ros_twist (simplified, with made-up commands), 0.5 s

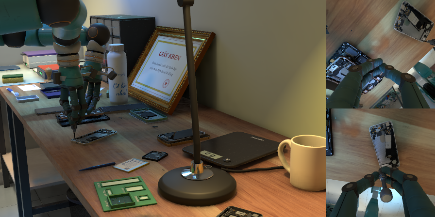R 475 -70 66, 0 -1 -100, 25 -97 1, 4, tips 0 -10 144, 12 10 146, -12 11 146. L 552 70 52, -28 -13 -95, -70 -65 30, 0, tips 0 5 145, 12 -3 147, -12 -5 146. Base. Camera 172 -1256 391, 43 87 -25, 90 -45 -2

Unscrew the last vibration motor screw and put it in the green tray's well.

right_twist: {linear: {x: 0.000, y: 0.000, z: -0.005}, angular: {x: 0.00, y: 0.00, z: 0.00}}
right_gripper: {position: 0.000}
right_thumb: {thumb_x: 0.000, thumb_y: 0.000, thumb_z: 0.000}
right_index: {index_x: 0.000, index_y: 0.000, index_z: 0.000}
right_middle: {middle_x: 0.000, middle_y: 0.000, middle_z: 0.000}
left_twist: {linear: {x: 0.000, y: 0.000, z: 0.000}, angular: {x: 0.00, y: 0.00, z: 0.00}}
left_gripper: {position: 0.000}
left_thumb: {thumb_x: 0.000, thumb_y: 0.000, thumb_z: 0.000}
left_index: {index_x: 0.000, index_y: 0.000, index_z: 0.000}
left_middle: {middle_x: 0.000, middle_y: 0.000, middle_z: 0.000}
cmd_vel: {linear: {x: 0.000, y: 0.000}, angular: {z: 0.000}}
